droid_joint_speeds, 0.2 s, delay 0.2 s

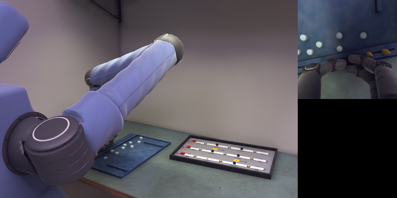R joints 110 9 -112 101 -69 16 24, 706 104 27, 0 -1 -100, -92 39 0, 1, tips 0 -14 159, 15 12 161, -15 7 159. Torso joints 539. Base. Camera -411 -719 635, 86 44 -26, 44 -90 -3

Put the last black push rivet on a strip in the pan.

[-0.02, 0.00, -0.01, 0.01, 0.01, -0.02, 0.00, 1.00, 0.000, 0.000, 0.000, 0.000, 0.000, 0.000, 0.000, 0.000, 0.000, 0.000, 0.000, 0.000, 0.00]
